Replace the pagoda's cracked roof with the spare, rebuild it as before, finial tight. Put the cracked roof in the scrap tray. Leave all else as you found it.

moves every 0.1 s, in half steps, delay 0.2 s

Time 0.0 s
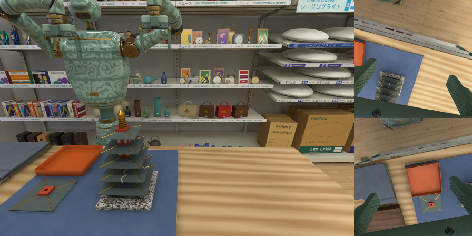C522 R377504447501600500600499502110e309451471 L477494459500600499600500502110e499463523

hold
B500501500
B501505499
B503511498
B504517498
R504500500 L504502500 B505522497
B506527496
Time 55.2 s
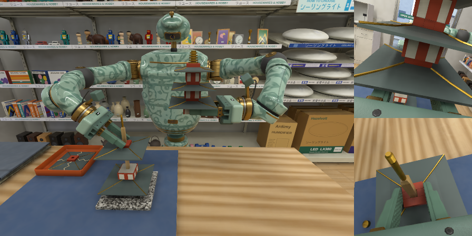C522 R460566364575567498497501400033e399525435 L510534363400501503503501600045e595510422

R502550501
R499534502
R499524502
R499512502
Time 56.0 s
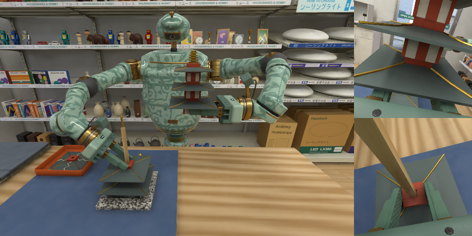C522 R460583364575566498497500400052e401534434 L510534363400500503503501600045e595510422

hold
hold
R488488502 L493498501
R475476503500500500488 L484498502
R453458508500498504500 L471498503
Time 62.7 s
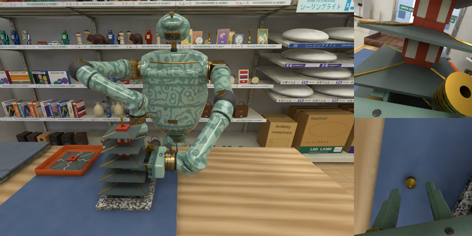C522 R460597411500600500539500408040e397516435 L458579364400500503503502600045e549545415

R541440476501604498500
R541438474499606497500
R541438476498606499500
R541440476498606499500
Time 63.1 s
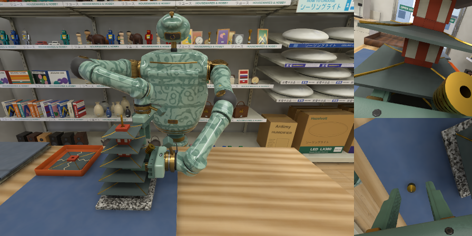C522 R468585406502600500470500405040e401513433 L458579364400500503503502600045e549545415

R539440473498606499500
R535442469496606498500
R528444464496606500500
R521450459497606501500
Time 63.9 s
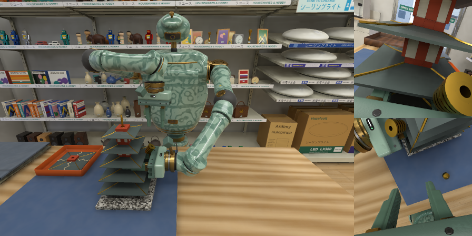C522 R480561392498600495404500526040e417506429 L458579364400500503503502600045e549545415

R497464436498606504500
R492466436498602504500
R492472440497594503500
R494492452497576503500
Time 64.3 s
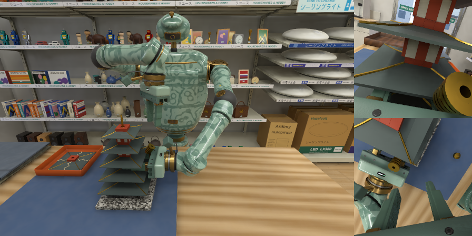C522 R480553377493600498456499590040e430503427 L458579364400500503503502600045e549545415

R497514466497554501500
R498530484499528502500
R498532495
R500520500
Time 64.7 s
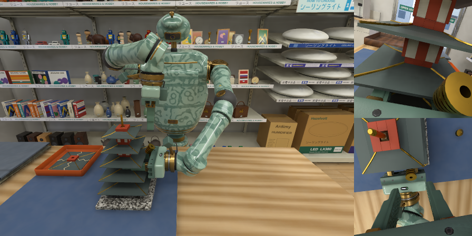C522 R479553370492600500496500600040e438504427 L458579364400500503503502600045e549545415

R500506500
R500500500498500499500
hold
hold
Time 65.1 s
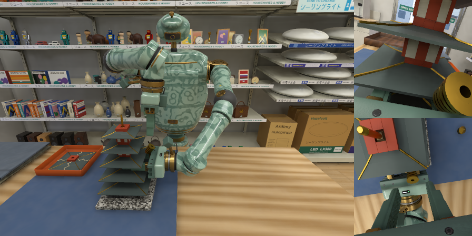C522 R479557369491600500497500600040e439506426 L458579364400500503503502600045e549545415

R497514501
R494530500
R494544500
R494548498
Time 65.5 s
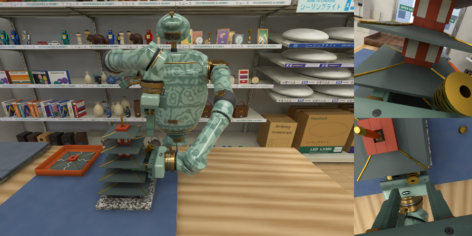C522 R478559369492600500497500600040e438507426 L458579364400500503503502600045e549545415

R496550500
R496542500
R497530501
R497520501
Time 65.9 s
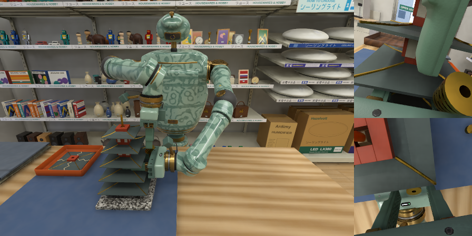C522 R477570369492600500497500600040e436514425 L458579364400500503503502600045e549545415

hold
R500502500
hold
R502500501500500500460
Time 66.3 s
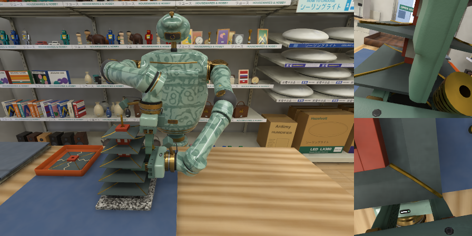C522 R477572369492600500497500600040e435516425 L458579364400500503503502600045e549545415

hold
hold
hold
hold
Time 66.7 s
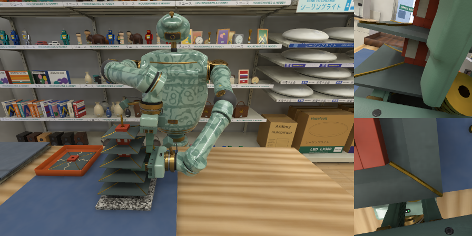C522 R477573369492600500497500600022e436516425 L458579364400500503503502600045e549545415

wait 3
R504486502
R507472503
R511458509
R511454520501500503500
R505462545500500506500
R498474573501500509500
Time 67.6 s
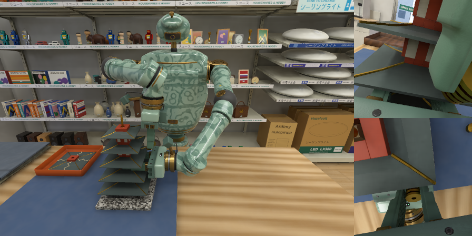C522 R478568369492600500497500600022e436513425 L458579364400500503503502600045e549545415

R485482593501500513500
R473486601501500518500
R443496589501500524500
R414510570500500530500
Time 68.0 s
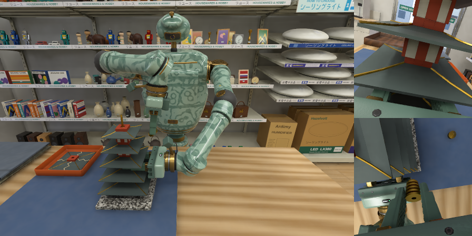C522 R478562385484599498497501600022e426505427 L458579364400500503503502600045e549545415

R390524551502502536500
R377534540501502539500
R376552532500502541500
R384566529499500543500e474514504
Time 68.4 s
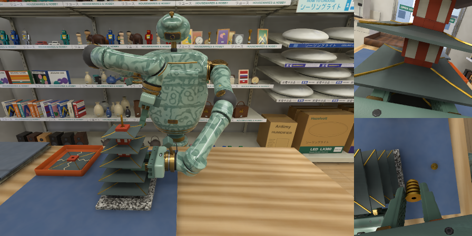C522 R459565399463593499497500600022e414501431 L458579364400500503503502600045e549545415

R393580527501500544500e489532495
R401586524500500541500
R413588522499500539500
R424590520499500532500
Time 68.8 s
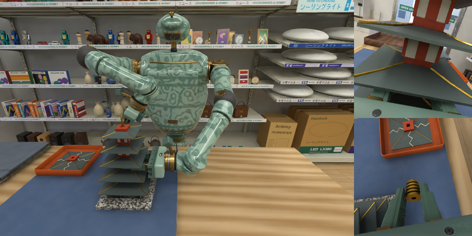C522 R436579404438578499498500600022e411506431 L458579364400500503503502600045e550545414

R451588514500500522500
R473580508499500513500
R488562504
R497542503
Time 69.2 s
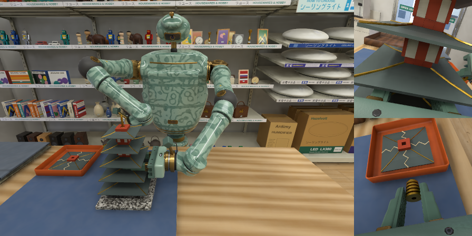C522 R423597408423564499498499600022e413518428 L458579364400500503503502600045e550545414

R499520502
hold
R500500500
hold
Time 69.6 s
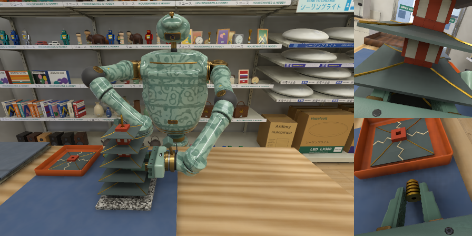C522 R422605408422563499498500600022e414523428 L458579364400500503503502600045e550545414

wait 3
R500502500
R500504500499500502500
R500508500
R502508501
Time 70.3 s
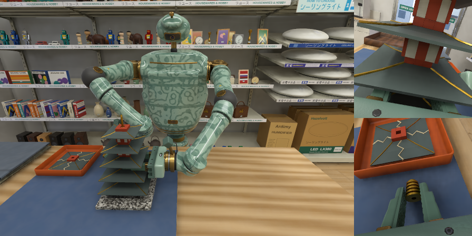C522 R422605408422563499498500600022e414523428 L458579364400500503503502600045e550545414

R502510501
R500510500499498502500
R500510500
R499510502
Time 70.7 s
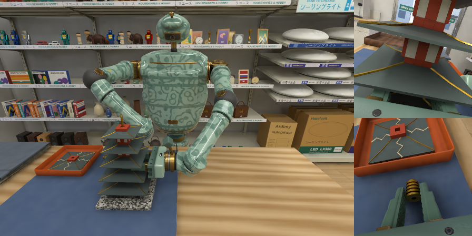C522 R422607408422562499498500600022e415524428 L458579364400500503503502600045e550545414

R500498500 L500498500
R499498502
hold
hold
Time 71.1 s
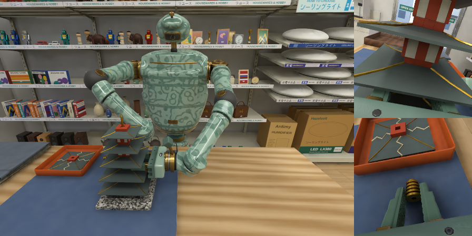C522 R422608408421562498497500600022e415525427 L458579364400500503503501600045e550545414

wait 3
R500500500500502500520
hold
R500500500500500500500
hold
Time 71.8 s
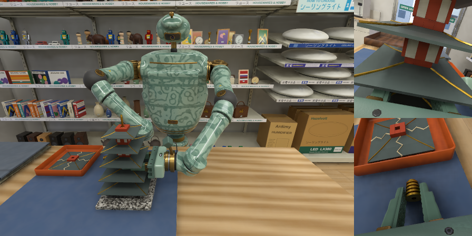C522 R422608408421562499498500600037e415525428 L458579364400500503503502600045e550545414

hold
hold
R499496502500500489500
R499494502501500477500
R497492503502502453500
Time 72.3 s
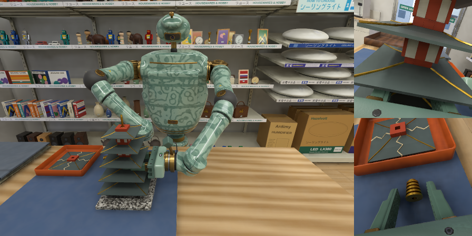C522 R422608408423564498498500600042e414525428 L458579364400500503503502600045e549545414

R497490503502502434500
R495486502502502418500
R497486501502502412500
R497490501501502414500
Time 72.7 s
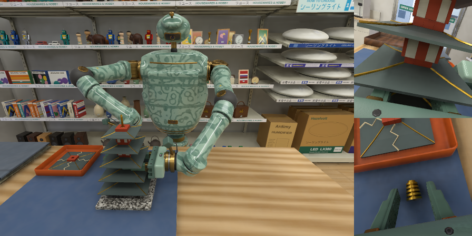C522 R421607408449586500498500600042e397524435 L458579364400500503503502600045e550545414

R498494499501502420500
R498496499500502439500
R500498500499500461500
R502498501500500480500
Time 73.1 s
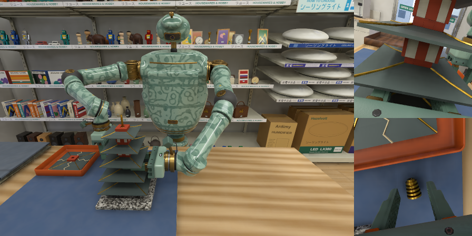C522 R421605408509600500499500600042e371530460 L458579364400500503503502600045e550545414

hold
hold
hold
hold
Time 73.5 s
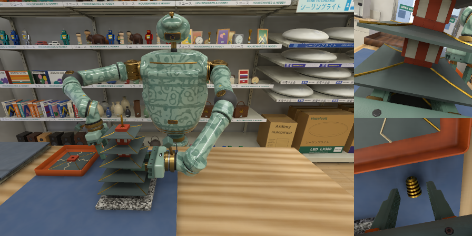C522 R421605408517599500499500600042e369531463 L458579364400500503503502600045e549545414

hold
R501502503
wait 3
R502512501
R503524499
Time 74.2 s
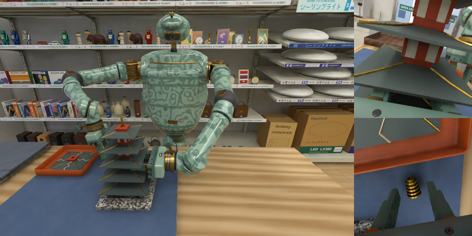C522 R421605408517599500499500600042e369531463 L458579364400500503503502600045e549545414

R504524502
R502516501
R502508501
hold
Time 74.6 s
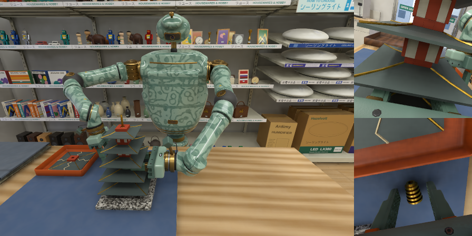C522 R421610408517599500499500600042e370533463 L458579364400500503503502600045e550545414

hold
R499498502500500500460
R499498502500500500460
R499500502500500500460
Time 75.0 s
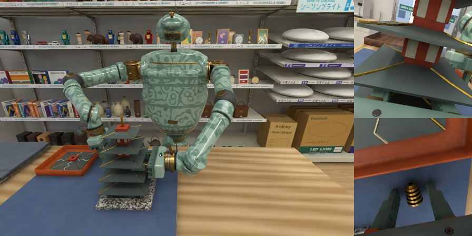C522 R422610408517599500499500600042e370533462 L458579364400500503503502600045e549545414

hold
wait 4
R500482500500498500500
R500462500500492500500
R502434494500468500500e502464490
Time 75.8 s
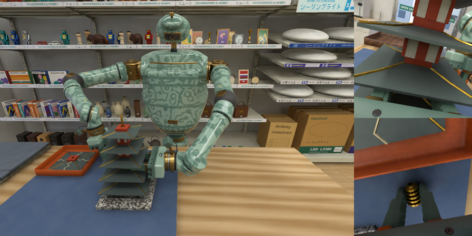C522 R421610408517599500499500600021e370533463 L458579364400500503503502600045e549545414

R503416488500444500500e509450478
R503412477500426500500
R501422472500420500500
R502430468500416500500
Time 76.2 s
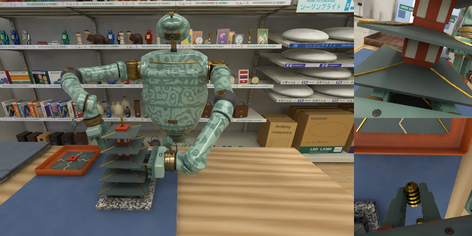C522 R422596407516599505472500596021e370527461 L458579364400500503503502600045e549545414

R501436468499414502500
R500438463491410507500
R498438458478404512500
R499440456464404513500
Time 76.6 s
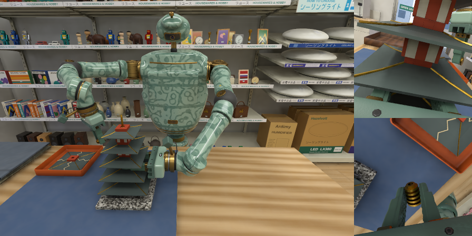C522 R422582400510599512422500562021e376517453 L458579364400500503503502600045e549545414

R501438455455404509500
R507438453448408500500
R516436452444408489500
R525438456443412480500
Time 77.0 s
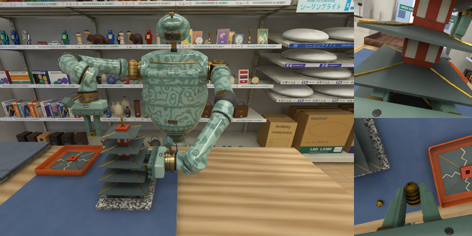C522 R422569390500599489400500499021e378509452 L458579364400500503503502600045e549545414

R530440459444416472500e462528549
R535444463450426464500e471534538
R537446468456434460500
R539450473464444457500
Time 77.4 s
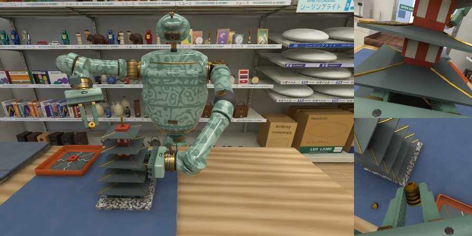C522 R428556380536584459424500435021e369513463 L458579364400500503503502600045e549545415

R539450475469450455500
R545450475473452450500
R549446475475456446500
R563440470475466440500
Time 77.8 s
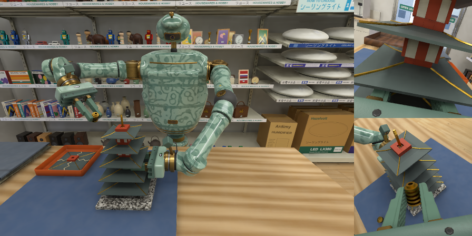C522 R436545375573558463454501411021e370522462 L458579364400500503503502600045e550545414

R572438463478478434500
R579454462484490441500
R577474465487498453500
R565492475494502474500
